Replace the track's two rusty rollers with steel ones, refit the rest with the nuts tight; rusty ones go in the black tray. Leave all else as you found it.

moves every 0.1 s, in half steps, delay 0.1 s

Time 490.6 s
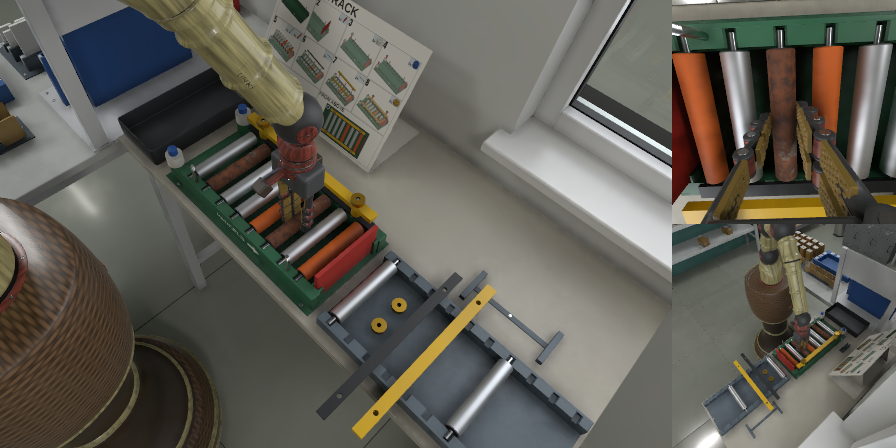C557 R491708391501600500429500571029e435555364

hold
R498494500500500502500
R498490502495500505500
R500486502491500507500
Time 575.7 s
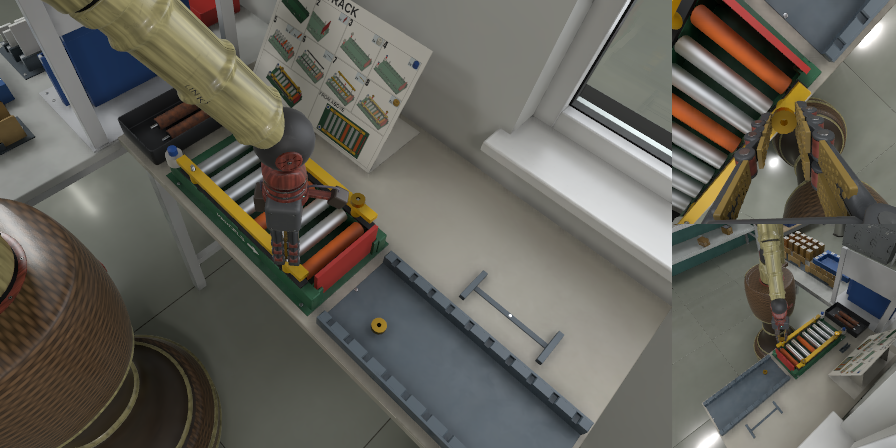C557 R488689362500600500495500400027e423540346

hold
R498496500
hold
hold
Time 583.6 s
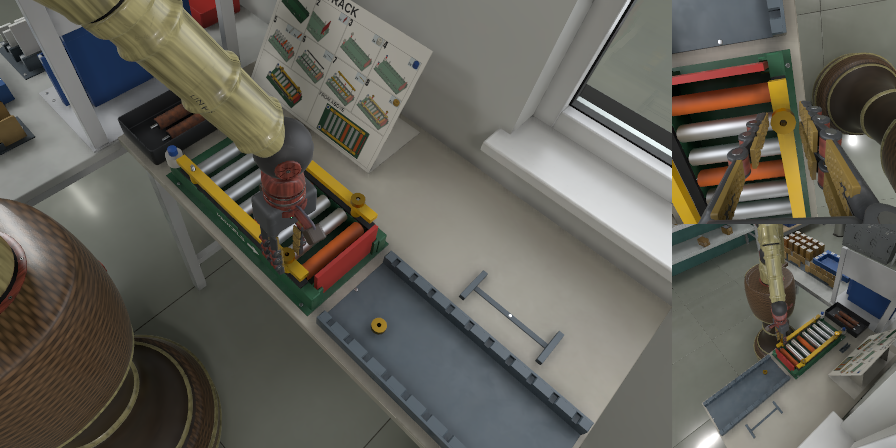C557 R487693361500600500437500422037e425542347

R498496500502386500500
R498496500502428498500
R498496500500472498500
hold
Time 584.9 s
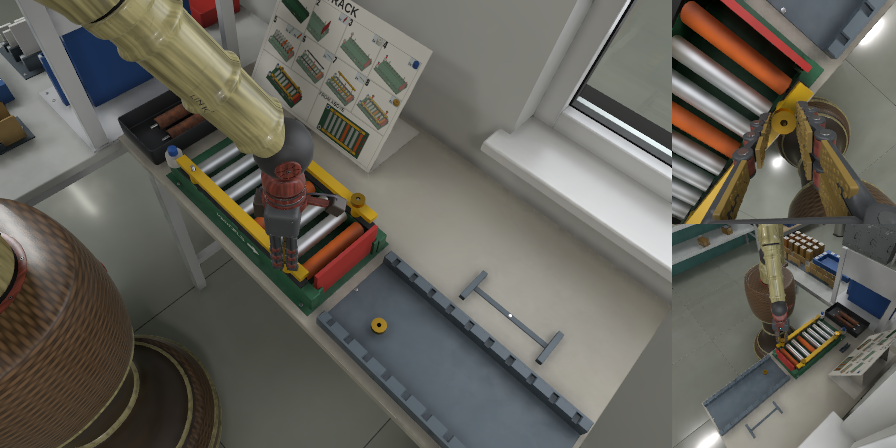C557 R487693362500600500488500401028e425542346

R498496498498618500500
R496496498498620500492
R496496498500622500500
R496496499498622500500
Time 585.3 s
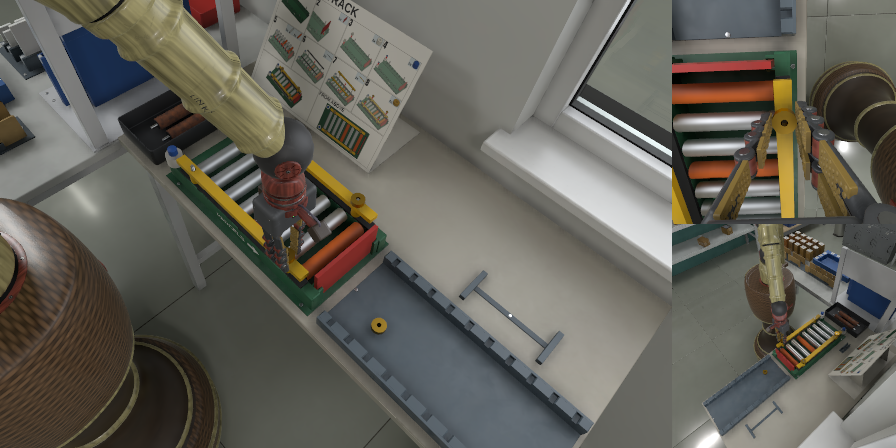C557 R488693361500600500422500437027e425542346

R496496499498622500500
R496496499498622500500
R496496499500622500504
R496496499500622500500
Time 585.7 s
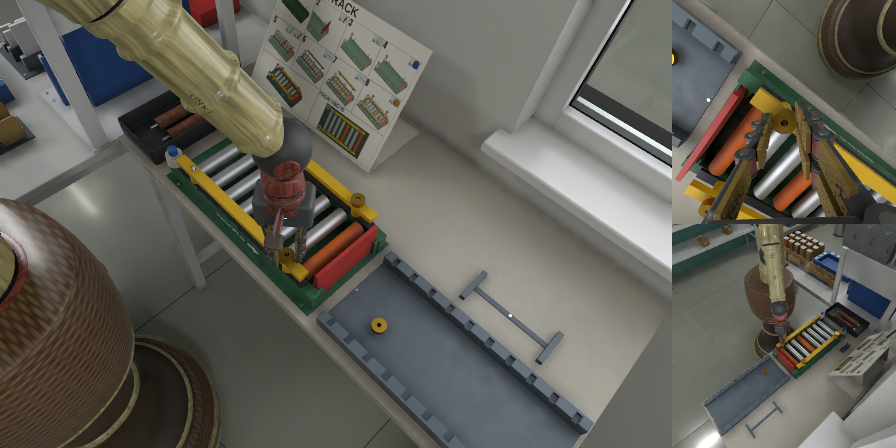C557 R488693361500600500402500519027e425542346

R498496500500622500500
R498496500500622500500
R498496500500622500500
R498496500500622500500
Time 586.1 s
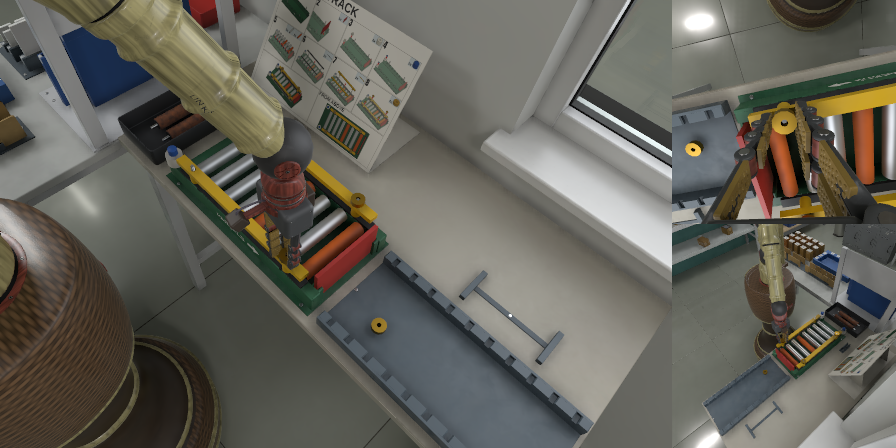C557 R487693361500600500452500588027e425542346

R498496500500622500500
R498496500498622500500
R498496500498622500500
R498496500498622500500
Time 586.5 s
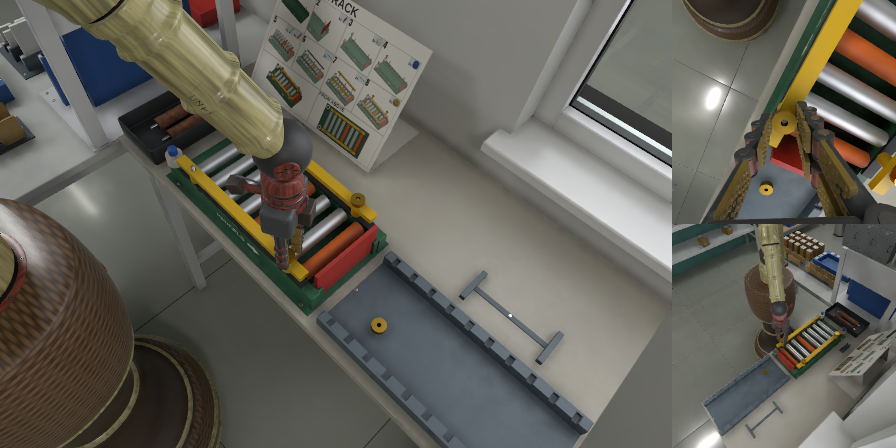C557 R487693361500600500536500593027e425542346

R498496500500622500500
R498496498498622500500
R498496498498622500500
R498496498498622500500
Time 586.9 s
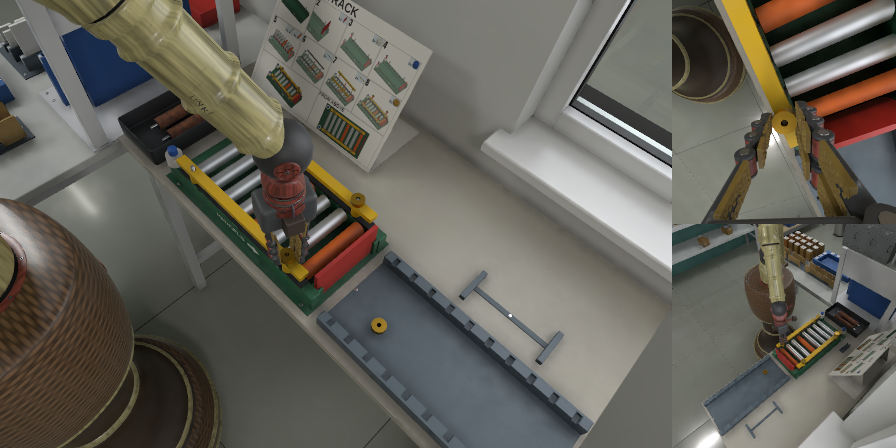C557 R487694362500600500598500521027e425542346

R498496498498622500500
R498496498498622500500
R498496498498622500500
R498496498498614500500
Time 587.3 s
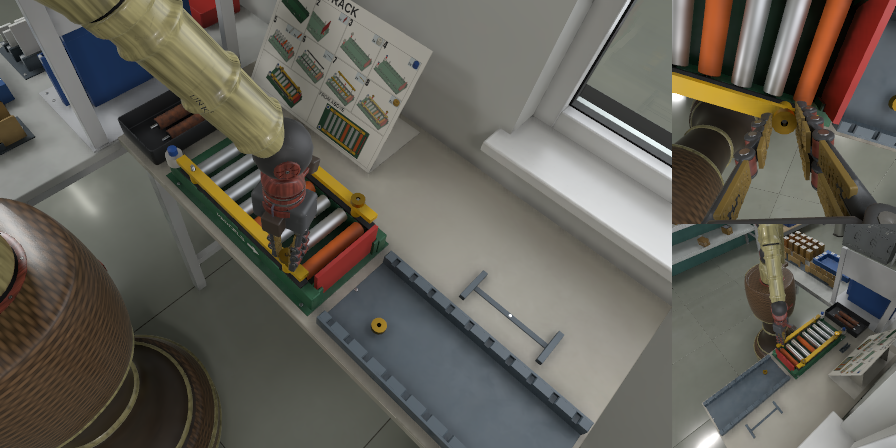C557 R487694362500600500579500439027e425542346

R496496498498574500500
hold
R496496498500504500500
hold
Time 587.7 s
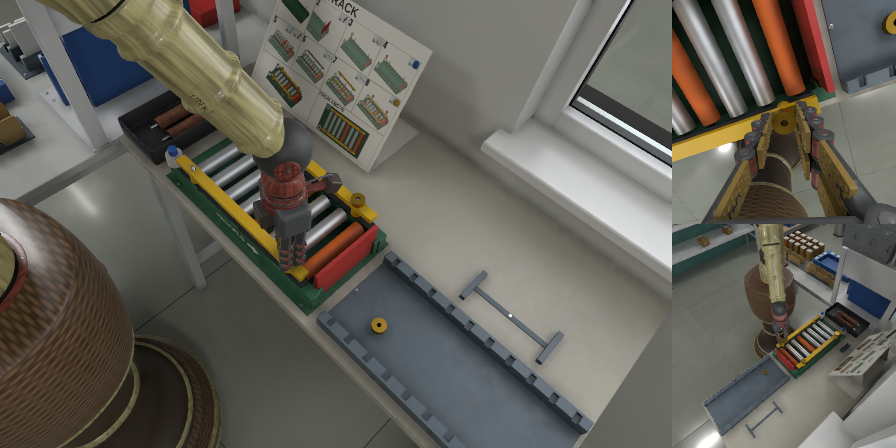C557 R488694362500600500546500411027e425542346

hold
R496496498500498500510
R496496498500496500500
R496496498500486500500
R496496498500472500500
R496496498500434500500
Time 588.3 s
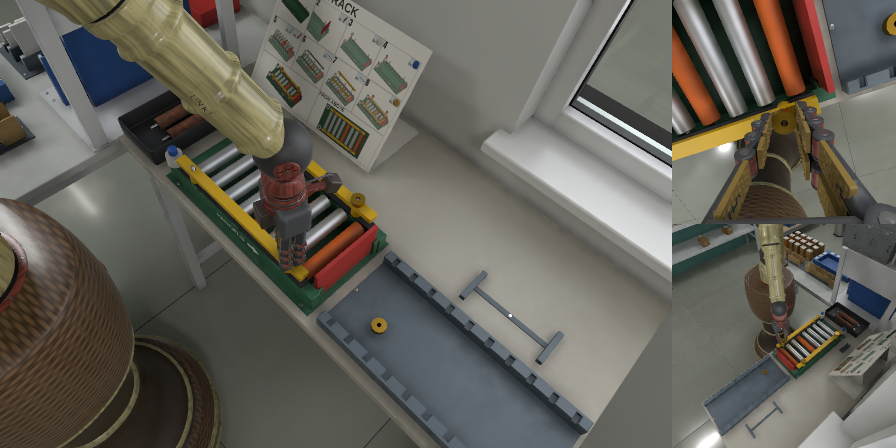C557 R488694362500600501550500414028e425542346

R496496498500400500500
R498498500500382500500
R498498502500378500500
R498496500500376500500
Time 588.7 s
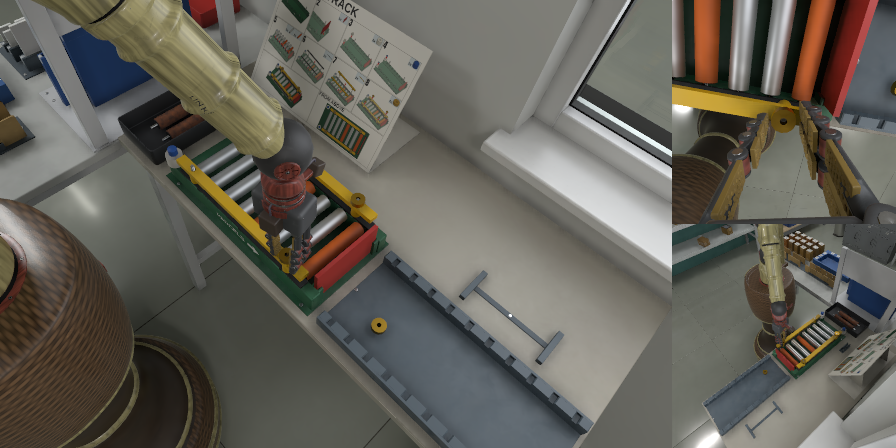C557 R487694361500600500590500456037e425542346

R496496499502378500500
R496496499502378500500
R496496499502378500500
R498496500500378500500
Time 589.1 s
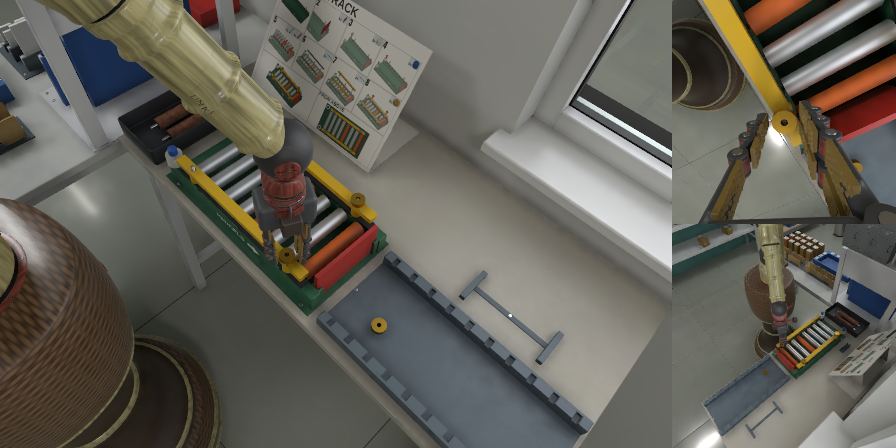C557 R487694361500600500586500551037e425542346

R498496500500378500500
R498498500502378500500
R498496500502378500500
R498496498502378498500
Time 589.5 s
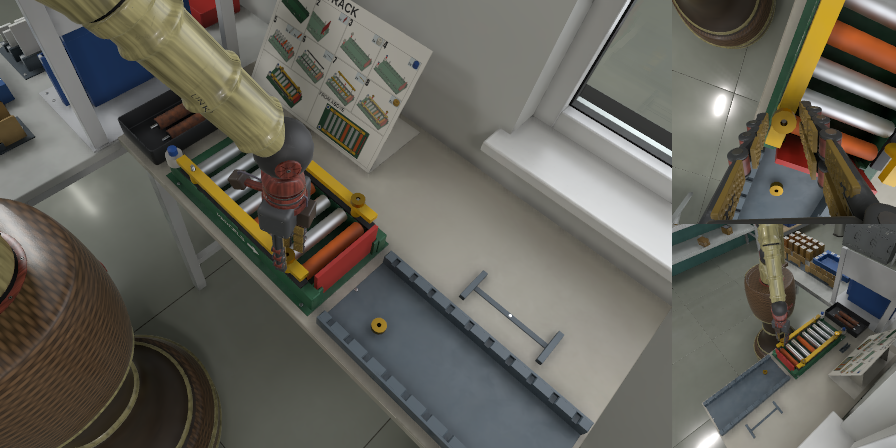C557 R487694362500600500516500599037e425542346

R498496498500378498500
R496498499500378500500
R496498499500378500500
R498496500502378500500
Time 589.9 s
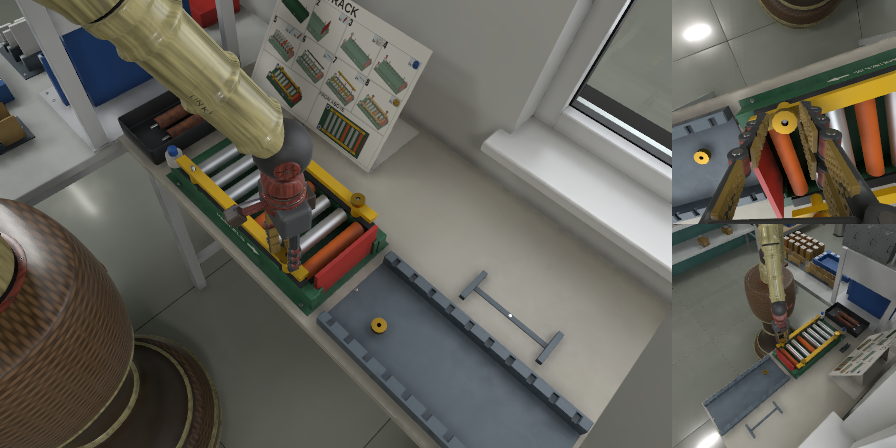C557 R487694361500600500443500582037e425542346

R498496500502378500500
R498496500500378500500
R496496499500378498500
R498496500502378498500
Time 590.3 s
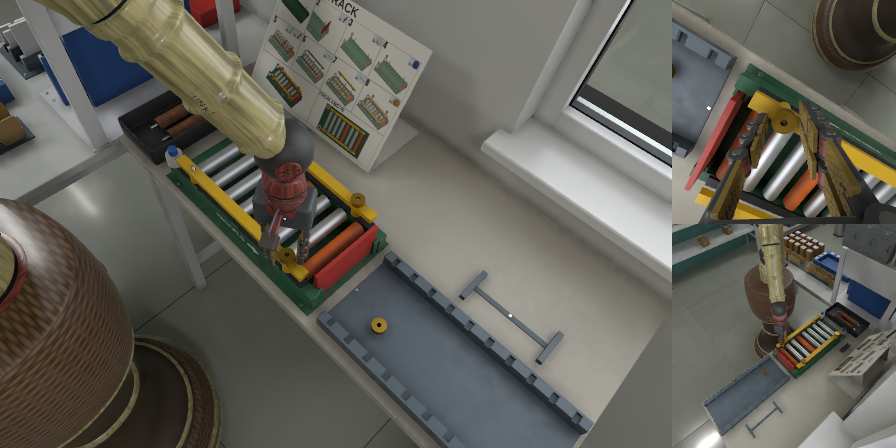C557 R487694361499600500400499508037e425542346

R498496500502378500500
R498498500500378500500
R498498500500378500500
R496496499500378498500
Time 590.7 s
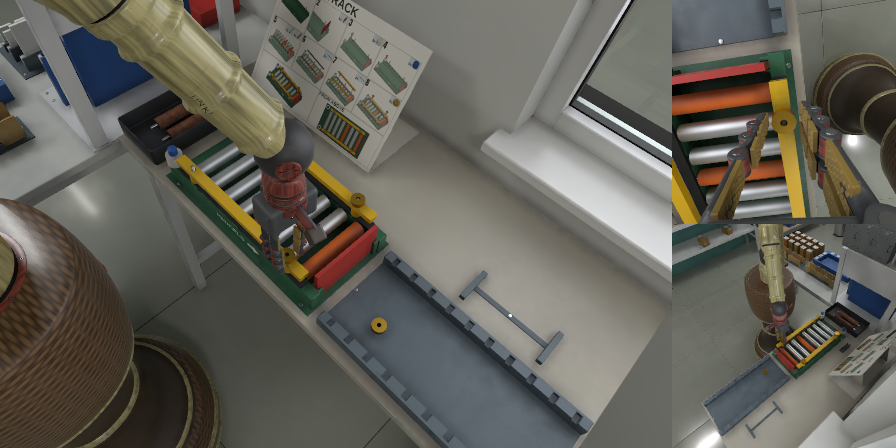C557 R488694361500600500438500422037e425542347

R496496499502386498500
R496496499502426500500
hold
R498496500500496500500
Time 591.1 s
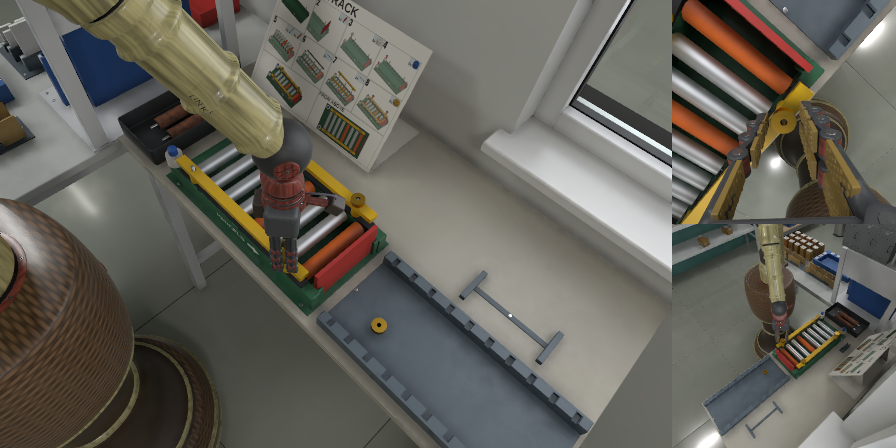C557 R487694361500600500497500400037e425542346

R498496500
R498496500500500500485
hold
R498496498500504500500
R496496499500514500500
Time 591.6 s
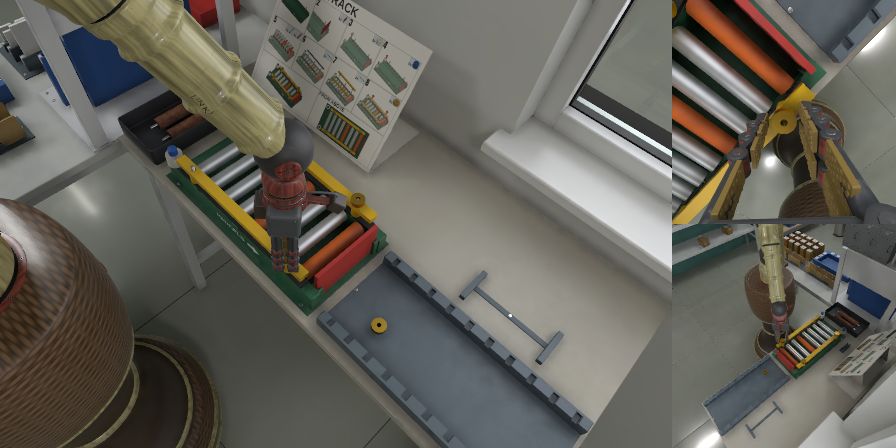C557 R488694361500600500499500400037e425542346

R496496499500528498500
R498498500498562498500
R498498498498598500500
R498498498500618500500
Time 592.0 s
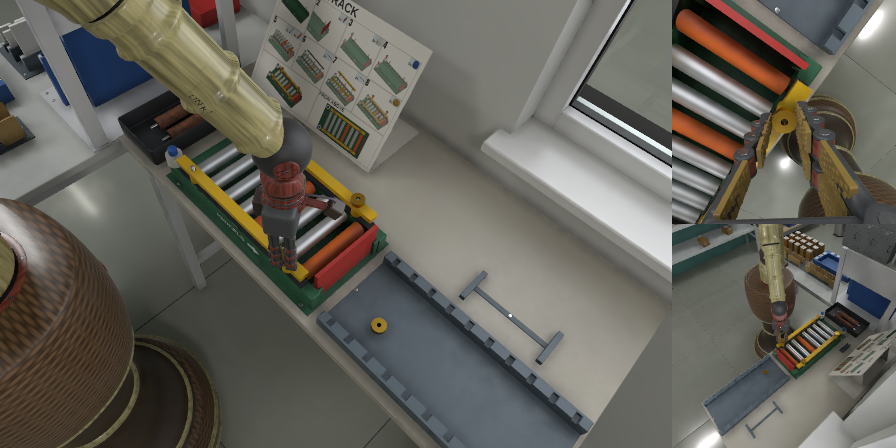C557 R487693362500600500476500403028e425542346

R498498498500624500492
R496498498498624500500
R496498498498622500500
R496498498498622502500
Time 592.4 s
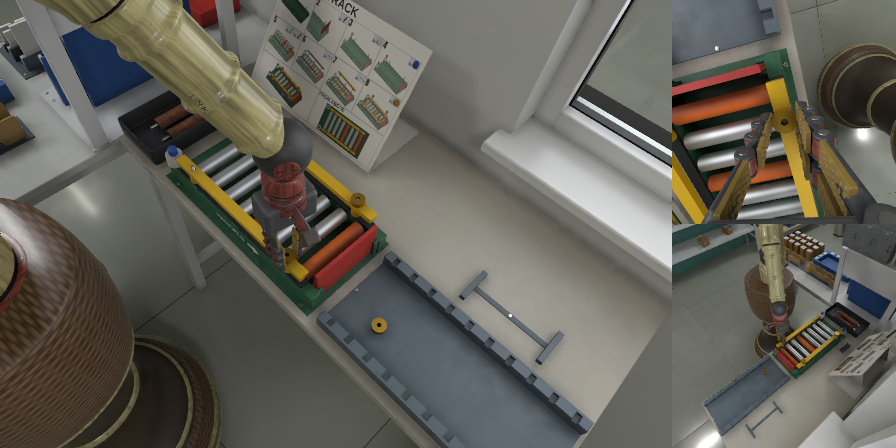C557 R488694362501600500406501465027e425542346

R496498498500624502500
R496496498500624500500
R496496498498622500500
R496496499498622502500
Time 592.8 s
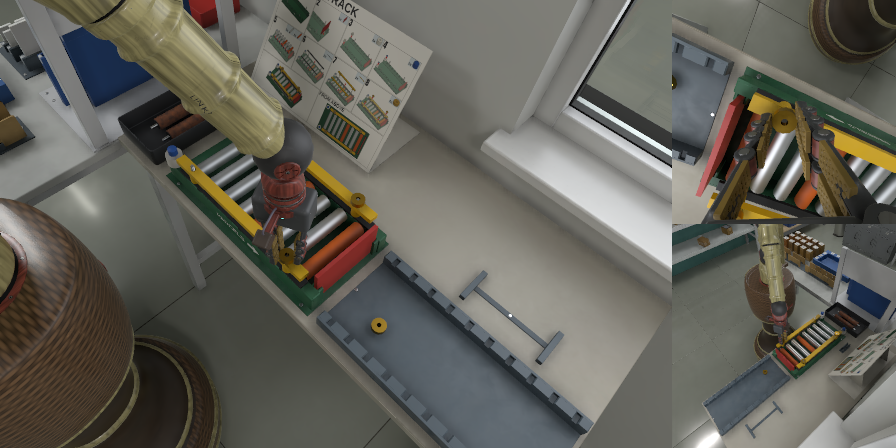C557 R488694361500600501408500540027e425542346

R496496499500622500500
R496496499500622500504
R496496499500622500500
R496496499500622500500
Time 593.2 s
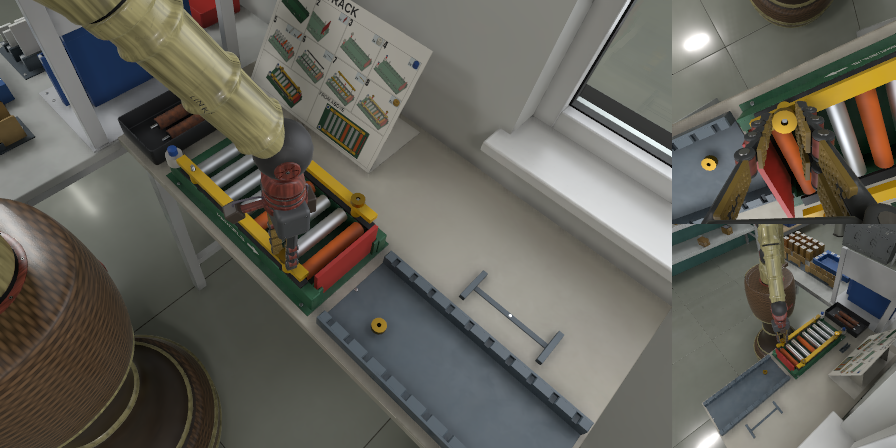C557 R488694361500600500471500596027e425542346

R496496499498622500500
R498496500498622500500
R498498500498622500500
R498498500500624500500
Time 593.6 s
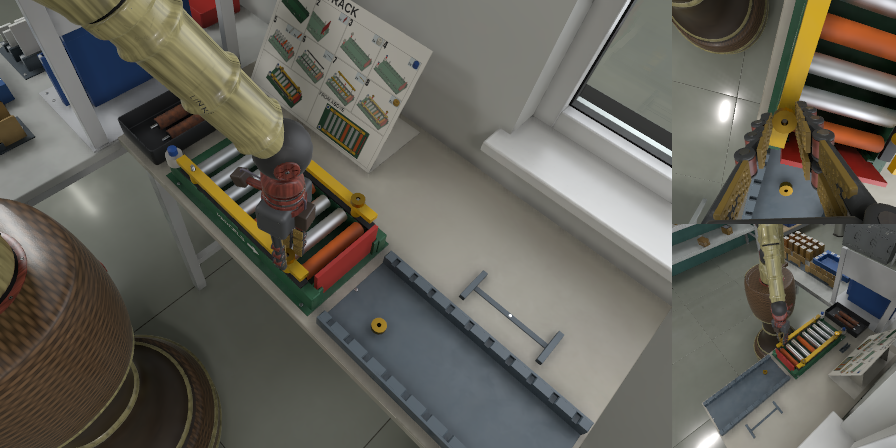C557 R487694361500600500555500583027e425542346

R498498500500622500500
R498498500500622500500
R498498500498622500500
R498498500498622502500
